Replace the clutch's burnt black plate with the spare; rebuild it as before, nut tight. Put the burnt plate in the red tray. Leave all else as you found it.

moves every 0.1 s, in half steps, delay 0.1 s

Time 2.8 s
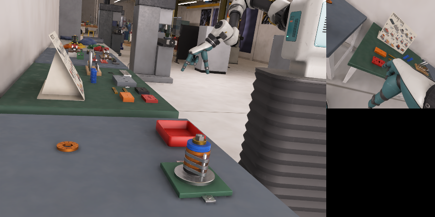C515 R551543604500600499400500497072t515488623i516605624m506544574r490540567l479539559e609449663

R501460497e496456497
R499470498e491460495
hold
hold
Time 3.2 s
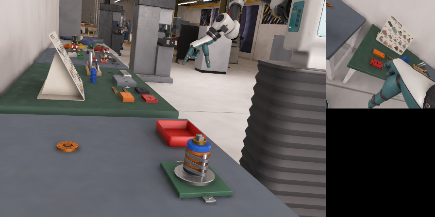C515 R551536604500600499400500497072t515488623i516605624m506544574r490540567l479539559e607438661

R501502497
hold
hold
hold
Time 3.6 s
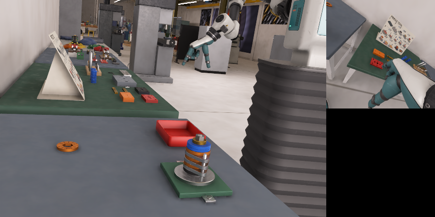C515 R551537605500600499400500497072t515488623i516605624m506544574r490540567l479539559e607439661

B501501503
B502504510
B505507519
B507510529
B509513537
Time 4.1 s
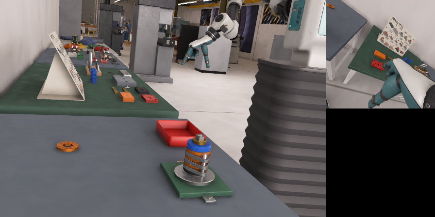C515 R549537599500600499400500494072t515488623i516605624m506544574r490540567l479539559e600439656

B511517546
B513519553
B514522560
B515524567
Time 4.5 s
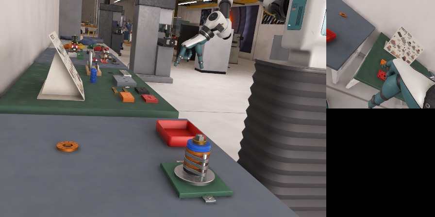C515 R539537581500600499402500483072t515488623i516605624m506544574r490540567l479539559e585439645

B516527572
B517529578
B518530581
B519531584
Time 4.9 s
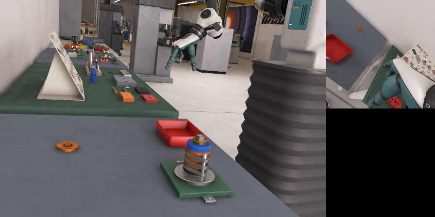C515 R528537543501600500408500461072t515488623i516605624m506544574r490540567l479539559e555439611

B519532588
B519532587
B519532588
B519532586
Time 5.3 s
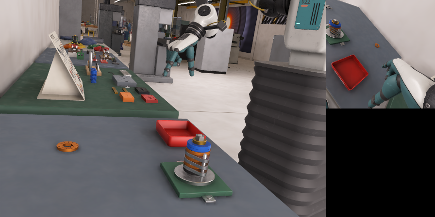C515 R525537499501600500421501439072t515488623i516605624m506544574r490540567l479539559e535439572

B518531585
B518531584
B518529580
B517527574
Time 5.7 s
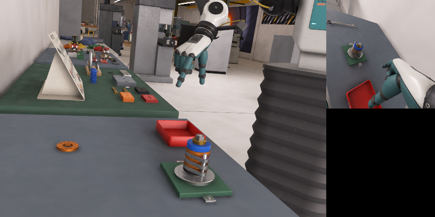C515 R534537458501600500438501422072t515488623i516605624m506544574r490540567l479539559e526439532

B516525569
B514523562
B513520556
B511518549
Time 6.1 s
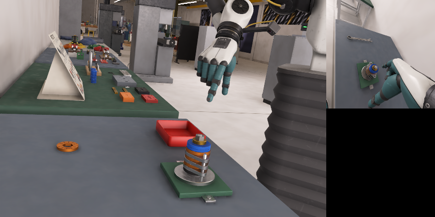C515 R545537430501600500452501412072t515488623i516605624m506544574r490540567l479539559e525439507

B510515542
B508512533
B505508523
B503505515
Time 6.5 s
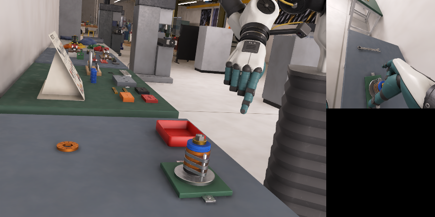C515 R557537412501600500463501407072t515488623i516605624m506544574r490540567l479539559e527439486

hold
hold
hold
hold
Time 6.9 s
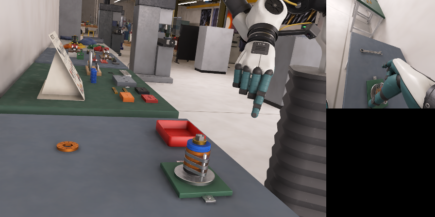C515 R559537408501600500465500406072t515488623i516605624m506544574r490540567l479539559e527439481

hold
hold
E494501
E477502
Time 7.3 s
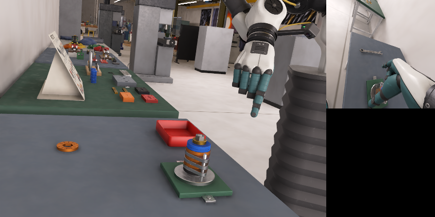C515 R559537408501600500465500406072t515488623i516605624m506544574r490540567l479539559e527439481

E452505
E422508
E393511
E368514
